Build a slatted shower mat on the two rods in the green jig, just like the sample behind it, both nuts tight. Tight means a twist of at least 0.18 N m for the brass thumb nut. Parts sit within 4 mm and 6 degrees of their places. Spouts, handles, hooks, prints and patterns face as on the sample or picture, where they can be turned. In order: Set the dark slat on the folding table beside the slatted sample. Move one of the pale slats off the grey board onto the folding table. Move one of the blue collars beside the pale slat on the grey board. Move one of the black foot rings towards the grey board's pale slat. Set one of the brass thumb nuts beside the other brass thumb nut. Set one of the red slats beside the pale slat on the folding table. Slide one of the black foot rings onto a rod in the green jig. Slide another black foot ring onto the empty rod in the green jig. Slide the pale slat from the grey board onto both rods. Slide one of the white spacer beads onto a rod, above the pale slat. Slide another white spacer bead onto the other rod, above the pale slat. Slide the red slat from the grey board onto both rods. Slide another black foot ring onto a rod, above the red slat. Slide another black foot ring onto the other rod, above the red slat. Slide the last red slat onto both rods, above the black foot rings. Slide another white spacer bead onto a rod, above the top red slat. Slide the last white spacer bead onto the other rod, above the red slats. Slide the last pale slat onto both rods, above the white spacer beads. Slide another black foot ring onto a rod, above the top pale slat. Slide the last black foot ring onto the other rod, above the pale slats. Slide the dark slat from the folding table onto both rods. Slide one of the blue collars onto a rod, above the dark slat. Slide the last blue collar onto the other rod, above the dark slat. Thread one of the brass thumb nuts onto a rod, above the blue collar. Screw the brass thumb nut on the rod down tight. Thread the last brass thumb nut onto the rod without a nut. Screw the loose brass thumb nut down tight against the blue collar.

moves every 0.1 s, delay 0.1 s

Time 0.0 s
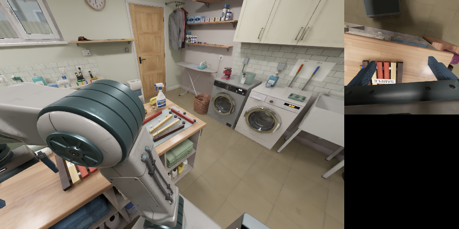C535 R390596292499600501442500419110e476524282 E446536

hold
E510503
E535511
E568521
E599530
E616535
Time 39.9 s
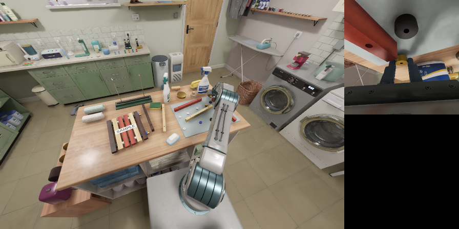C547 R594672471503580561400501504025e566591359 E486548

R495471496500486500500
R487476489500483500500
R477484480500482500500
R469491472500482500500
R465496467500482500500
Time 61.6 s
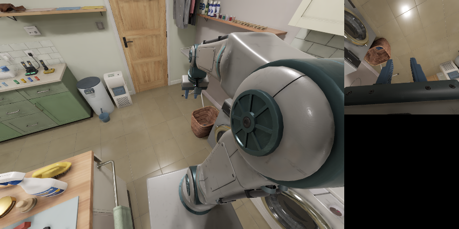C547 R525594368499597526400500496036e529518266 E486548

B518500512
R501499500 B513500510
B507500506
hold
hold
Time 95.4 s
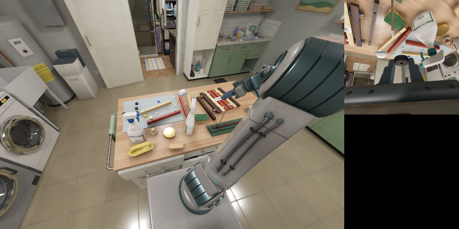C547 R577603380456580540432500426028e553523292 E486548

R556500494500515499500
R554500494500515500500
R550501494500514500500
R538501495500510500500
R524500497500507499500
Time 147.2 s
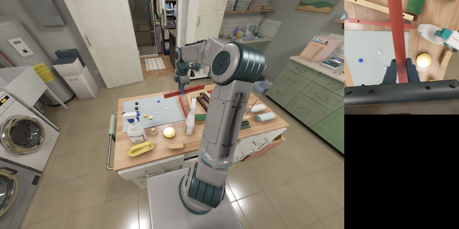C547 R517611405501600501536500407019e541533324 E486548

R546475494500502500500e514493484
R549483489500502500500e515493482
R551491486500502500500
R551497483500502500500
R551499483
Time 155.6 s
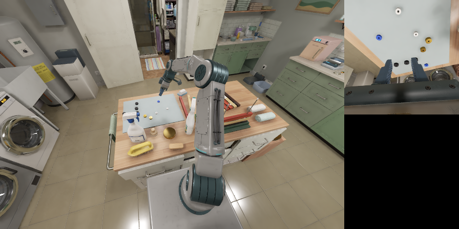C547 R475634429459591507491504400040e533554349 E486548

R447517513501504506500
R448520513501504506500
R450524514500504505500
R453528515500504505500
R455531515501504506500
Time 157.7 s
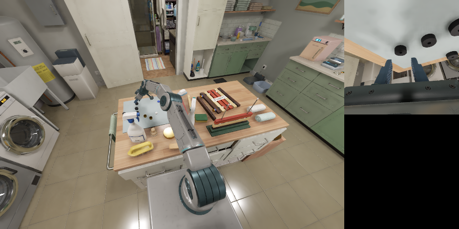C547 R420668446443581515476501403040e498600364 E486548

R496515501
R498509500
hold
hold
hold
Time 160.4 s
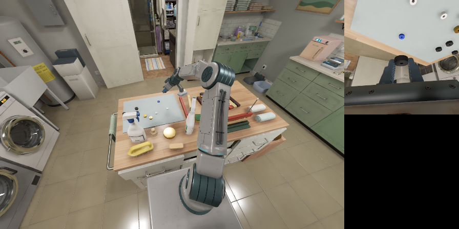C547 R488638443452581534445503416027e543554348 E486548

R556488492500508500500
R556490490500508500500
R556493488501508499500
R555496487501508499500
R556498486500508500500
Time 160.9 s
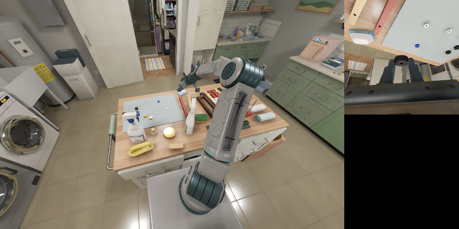C547 R515632439457581541435504424027e556546336 E486548

R556497484500508500500
R555496482500508499500
R553493481500508499500
R553491481500508500500
R553490480500508500500
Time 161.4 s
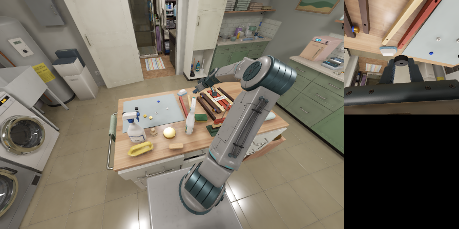C547 R547630429466581548423506436027e567541324 E486548

R553488479500507499500
R551487477500507499500
R550486477500507500500
R550484477500507500500
R550483477501507499500
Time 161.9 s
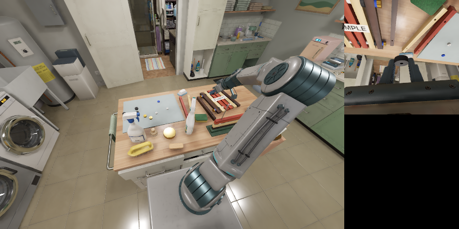C547 R575623417473581552415506447027e573537310 E486548

R549483476500507499500
R549483475500507500500
R550483476500507500500
R550483476501508499500
R550483476500508499500
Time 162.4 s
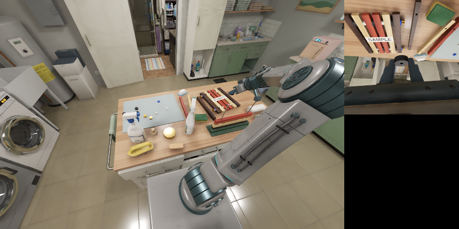C547 R602614404481581556409507459027e575534299 E486548

R549482476500507500500
R548485477500507500500
R546489478501507500500
R533498484501505499500
R519508490500503499500
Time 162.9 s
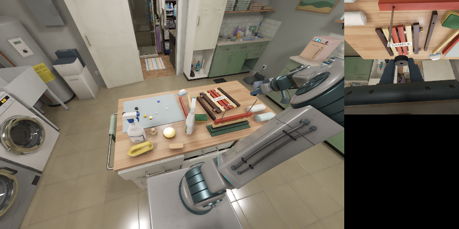C547 R627606391489580558404508471027e579535293 E486548

R507509497
R501504499
hold
R500500500
hold
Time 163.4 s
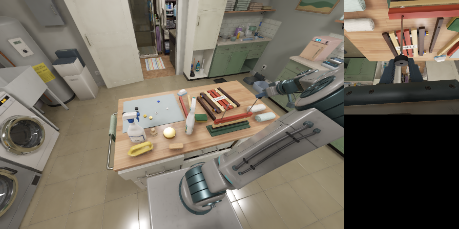C547 R632608389491581559404509474027e581536292 E486548

R500502501
R499503501
R499504501
R500505501
R500506500
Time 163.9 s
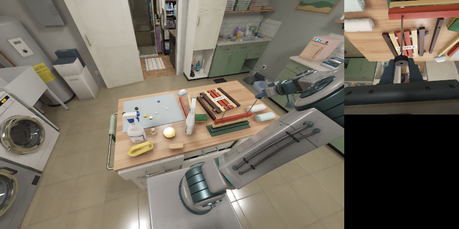C547 R632609389491581559404508474027e581536293 E486548

R500506500
R499505500
R499505500
R500505500
R500505500
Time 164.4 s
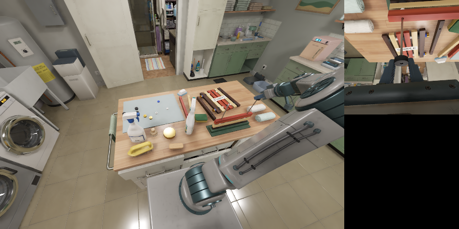C547 R632612389491581559404509474027e582537293 E486548

R499504500
hold
hold
hold
R500509500499500503500
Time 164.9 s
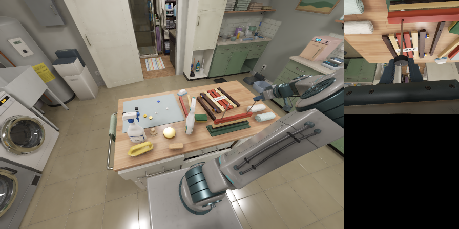C547 R632614389491581559404509474027e583537293 E486548

R500519500499500505500
R500530501499500505500e518514501
R500535500499500504500
R500540500
R501542500
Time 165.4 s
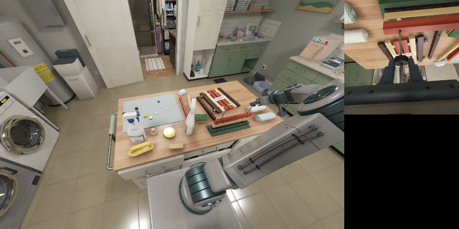C547 R632627389485581557404501474027e589543294 E486548

R500539500
R500533499
R500524499
R500515500
R499507500
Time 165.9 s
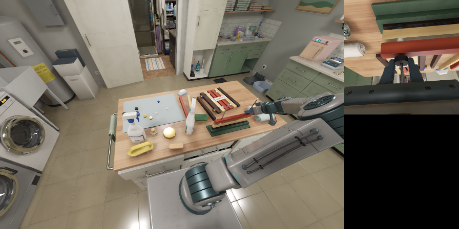C547 R633645389485581557404501474027e597551296 E486548

hold
hold
hold
R500500500500500500512
hold
hold
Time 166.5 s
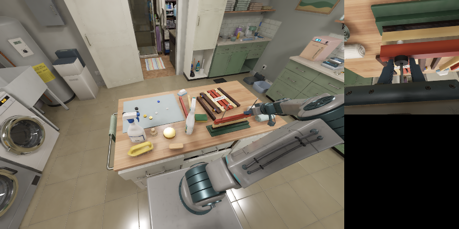C547 R632646389485581557404501474039e598551296 E486548

hold
R500499498
R503495490
R505489480
R503474475500497500500
R499460475500494500500
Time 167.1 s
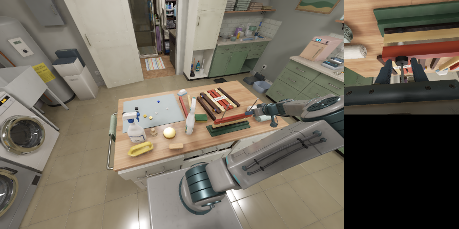C547 R634644385486581557403501474039e597549293 E486548

R495451477500492500500
R493449479500491500500
R486449484500489501500
R478452489500488501500
R466459496500488500500
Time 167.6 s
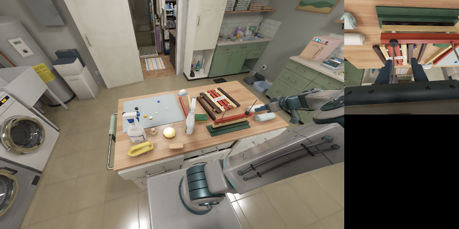C547 R630619373477581554408501460039e587538284 E486548

R456468502500488500500
R449479509500489501500
R447487513500490501500
R446493516500491500500
R446496518500492500500
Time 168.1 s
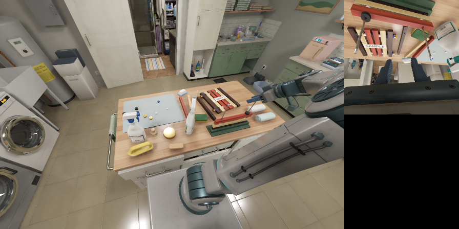C547 R607604375467581549418501442039e573529283 E486548

R446499519500492500500
R447500519500492500500
R447500518500492500500
R446499518500492501500
R446499518500491501500e494499509
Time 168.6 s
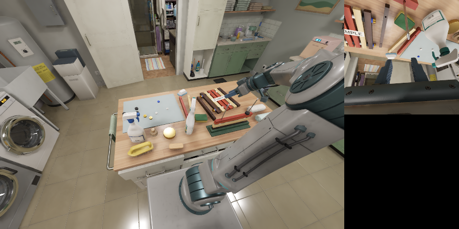C547 R579603385460581543428501431039e564525287 E486548

R447500519500491500500e496501511
R447500519500491500500
R446500518500492500500
R447500518500492500500
R447500518500492500500
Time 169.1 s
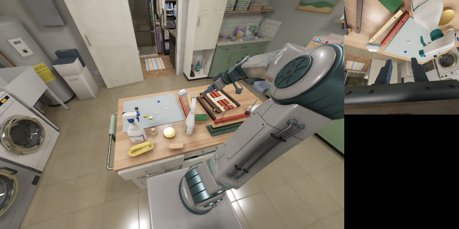C547 R550603395454581536440501420039e560525294 E486548

R447500519500491500500
R447501518500491500500
R447502518501492501500
R447505517501492501500
R448509516500491500500
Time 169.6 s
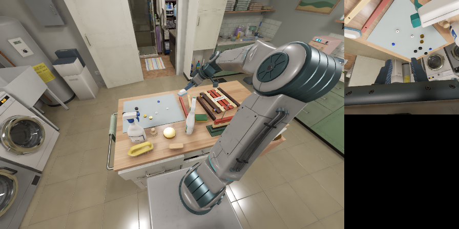C547 R521604405448581528453501412039e558528306 E486548

R448512516500491500500
R449515516500491500500
R449518515500491500500
R451523514500492500500
R452526513501492501500
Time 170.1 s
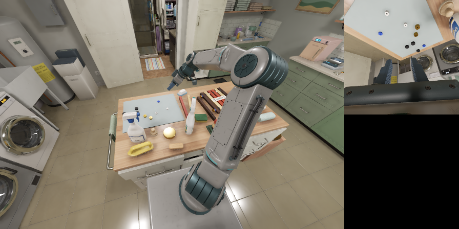C547 R494611414444581519469500405039e554536324 E486548

R454528511501491500500
R455530510500491500500
R456533510500492500500
R458535510500492500500
R458535509501492500500
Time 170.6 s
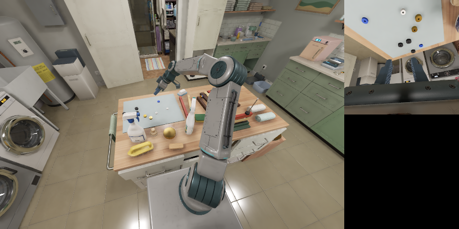C547 R469626420442581510484500401039e545549343 E486548

R458535509501492500500
R458535509500492501500
R458535509500492500500
R458535509500492500500
R458534509501492500500
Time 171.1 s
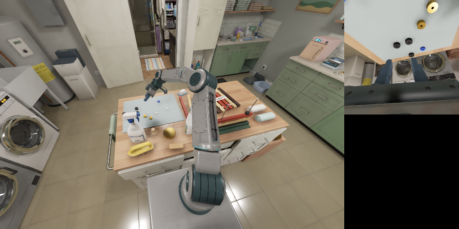C547 R449643425441581501498500400039e530568358 E486548

R460534509501492500500
R464531508500493500500
R472523506500495500500
R482515504501497501500
R492506502
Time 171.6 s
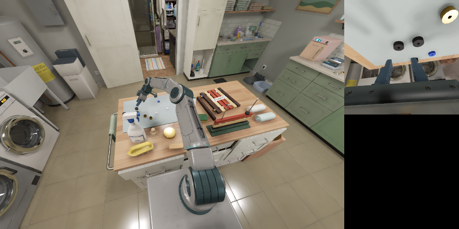C547 R427662429442581492514500401039e510591365 E486548

R498502501500500500500
hold
hold
R498508500
R496516499
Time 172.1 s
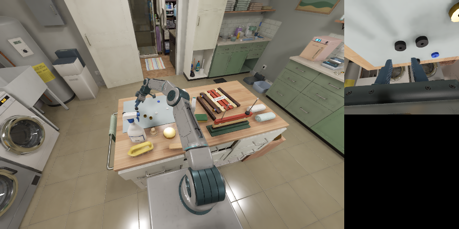C547 R424664430442581492515501401039e508594365 E486548

R495521499
R495520500
R496518499
R496515499
R498508500
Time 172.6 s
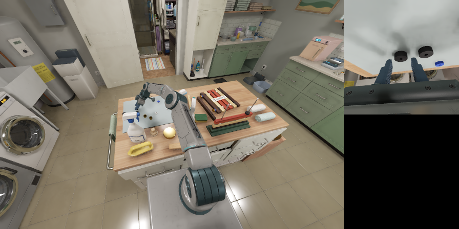C547 R422672430442581492515501401039e505601366 E486548

R500503500
hold
hold
R500499500500500500479
hold
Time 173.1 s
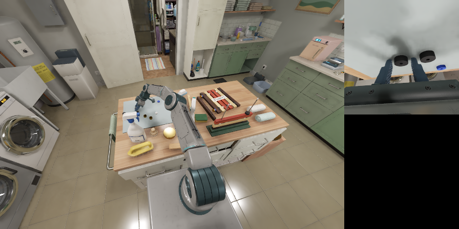C547 R421675430442581492515501401039e504602366 E486548

hold
R500500500
R500498500
R500488500
R502476500500501500500
R512465498500505500500
R525460496500507500500
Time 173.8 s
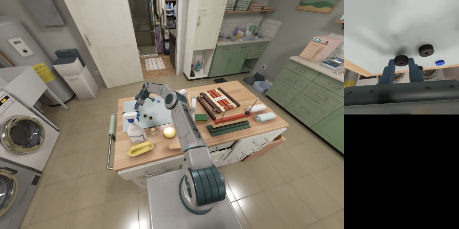C547 R422670430442581492514501401028e505599366 E486548

R537460494501507500500
R543464493500507499500
R544466492500507499500
R545467492500507500500
R546467492500507500500
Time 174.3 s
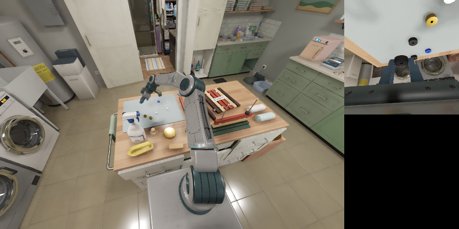C547 R440651427442581501500502400028e524573361 E486548

R546467492500507499500
R545467492500507499500
R545468491500508500500
R546468492500508500500
R546467492500507499500
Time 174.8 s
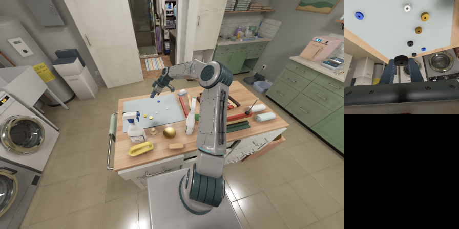C547 R465633422443581510486503401028e542553347 E486548

R545467492500507499500
R545468492500507499500e521478469
R546468493500507500500e519480469
R546468492500508500500e514480468
R546471489500508499500
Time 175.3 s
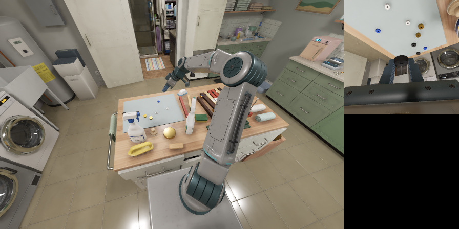C547 R489616418446582519472503404028e553540330 E486548

R548475487500508499500
R550481484500507500500
R552487481500507500500
R552493478500508499500
R551497476500508499500
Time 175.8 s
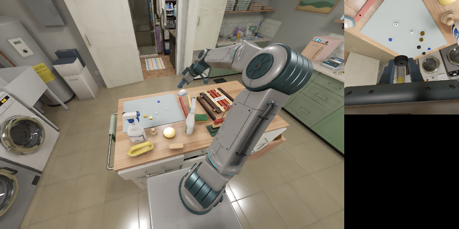C547 R515604410449582527459504409028e558530311 E486548

R550499475500508500500
R550500475500507500500
R551501474500507499500
R551501474500508499500
R550500475500508499500
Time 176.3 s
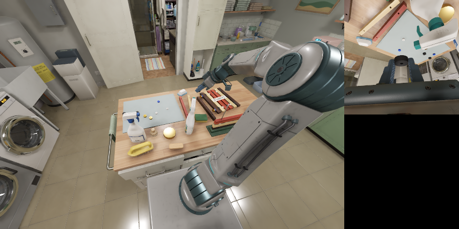C547 R543604397455582534446505416028e558525295 E486548

R551500475500507499500
R551501475500507499500
R550501475500508500500
R548503476500507500500
R542506478500506500500
